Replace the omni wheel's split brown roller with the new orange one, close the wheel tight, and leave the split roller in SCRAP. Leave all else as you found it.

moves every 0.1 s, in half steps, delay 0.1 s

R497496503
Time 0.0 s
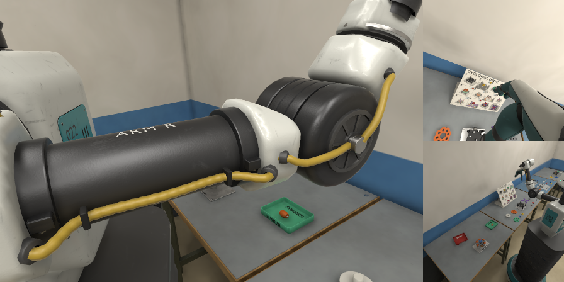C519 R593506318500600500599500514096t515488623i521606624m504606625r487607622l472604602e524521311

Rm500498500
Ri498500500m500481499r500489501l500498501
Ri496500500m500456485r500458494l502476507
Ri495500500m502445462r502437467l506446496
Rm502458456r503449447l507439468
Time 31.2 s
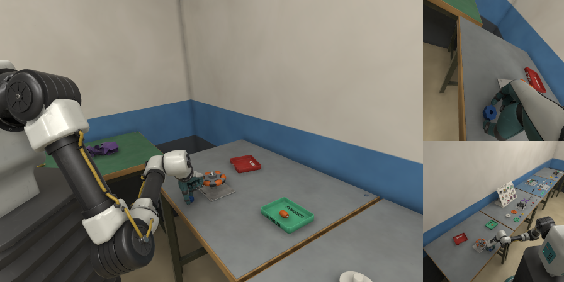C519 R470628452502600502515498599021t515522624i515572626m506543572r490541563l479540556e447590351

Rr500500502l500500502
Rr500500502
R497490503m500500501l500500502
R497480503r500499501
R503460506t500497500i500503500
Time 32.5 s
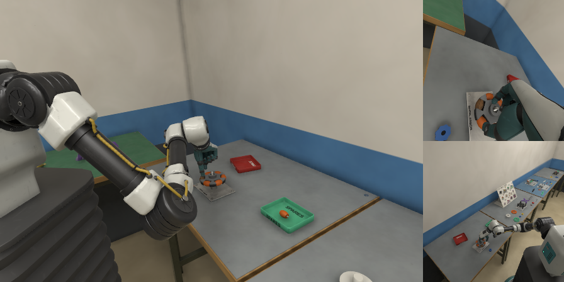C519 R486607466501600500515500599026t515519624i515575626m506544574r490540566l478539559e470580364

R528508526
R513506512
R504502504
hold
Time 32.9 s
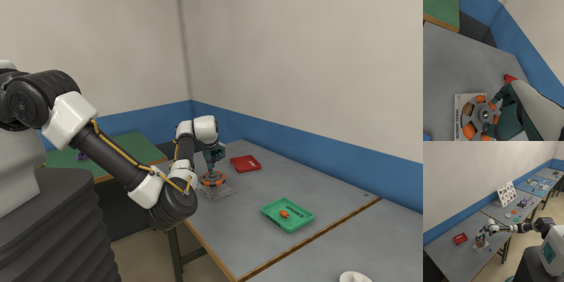C519 R492609471500600500515500599026t515519624i515575626m506544574r490540566l478539559e469580372

hold
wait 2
R497504500
R496512499
R496520499
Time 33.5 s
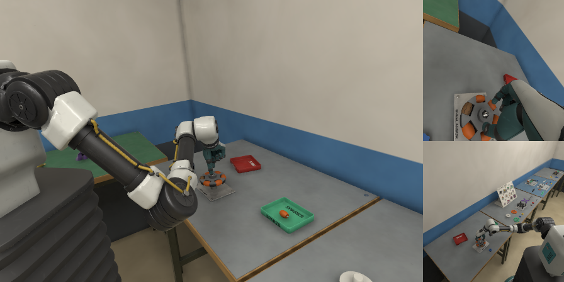C519 R492609470501600500515500599026t515519624i515575626m506544574r490540566l478539559e469581372

R497520500
R497516500
R497510500
R497504500
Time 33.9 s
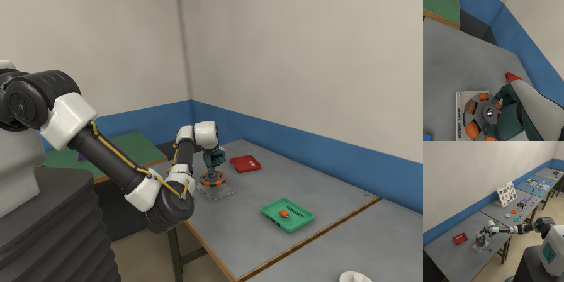C519 R492613470500600500515500599026t515519624i515575626m506544574r490540566l478539559e467582371

hold
hold
Rt500506500i500494500
hold
Ri500494500
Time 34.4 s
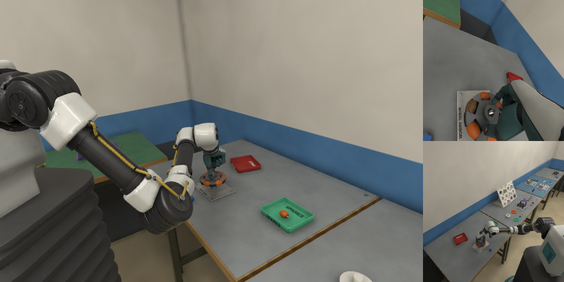C519 R492614470500600500515500599024t515519624i515574626m506544574r490540566l478539559e466583371

Rt500504500i500494500
Rt500504500i500494500
Rt500500499i500498500
Rt500506499i501493498m500500499
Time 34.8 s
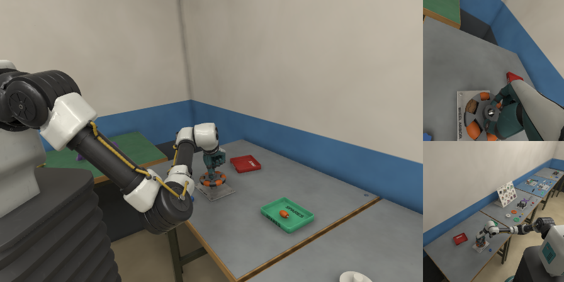C519 R492614470500600500515500599017t515524625i515568626m506544574r490540566l478539559e467583371

Rt501512497i502487496m500500497r500500497l501500498
Rt501516496i502484495
Rm500500497r500500497l501501497
Rt501516496i502484495m500500497r500500497
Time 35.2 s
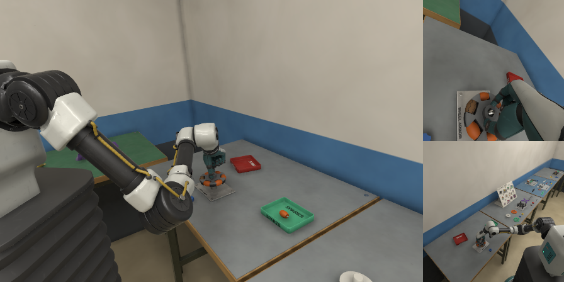C519 R492614470500600500515500599015t515525624i515566625m507544572r490540563l479540557e467583371

Rm500500497l501500498
Rm500500497r500500497l500500498
hold
Rm500500497r500501497l500500498
hold
Rm500500497r500501498l500501498
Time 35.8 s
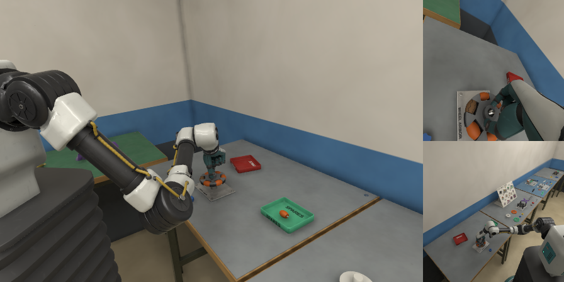C519 R492614470500600500515500599015t515525624i515566625m507544567r490540559l479540554e466583371

hold
R497496497m500501498r500501498l500501498
hold
hold
